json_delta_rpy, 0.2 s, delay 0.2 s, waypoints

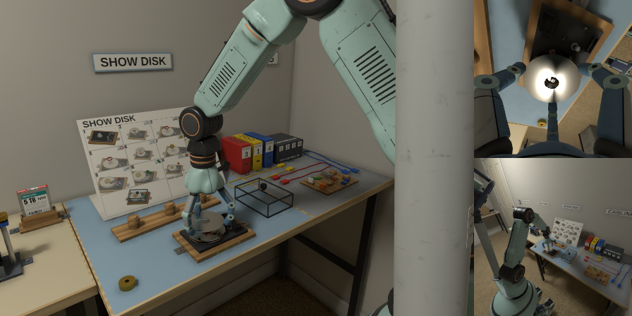R 418 134 60, 0 -1 -100, -99 16 0, 90, tips 0 -55 147, 45 26 146, -46 25 147. Base. Camera -146 457 464, 75 -56 -35, -60 -80 0

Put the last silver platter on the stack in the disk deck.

{"arm": {"position": {"x": -1.2, "y": -0.8, "z": -9.0}, "rotation": {"roll": -0.2, "pitch": 0.2, "yaw": 0.0}, "grip": 0.53, "thumb": {"thumb_x": 0.0, "thumb_y": 2.6, "thumb_z": 0.0}, "index": {"index_x": -6.1, "index_y": -3.2, "index_z": 0.4}, "middle": {"middle_x": 6.3, "middle_y": -2.2, "middle_z": -0.1}}, "base": {"forward": -0.2, "left": 0.3, "turn_left": 0.0}}
